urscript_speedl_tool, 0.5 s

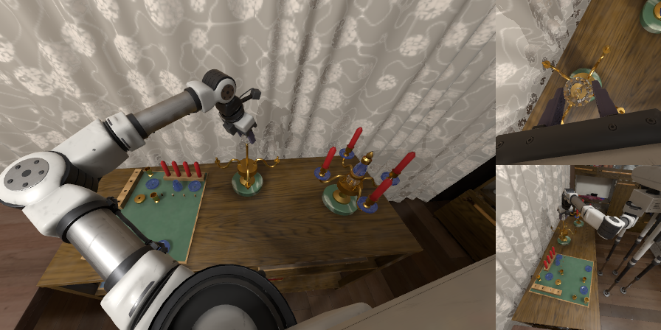R -4 391 504, 30 91 30, 72 0 -70, 43. Base. Camera 1445, 0 73 69, 100 0 0

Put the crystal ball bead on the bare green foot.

speedl(in_tool([-0.006, 0.000, 0.014, 0.00, 0.00, 0.00]), a=5)
rq_move(165)
set_base([0.000, 0.000, 0.000])
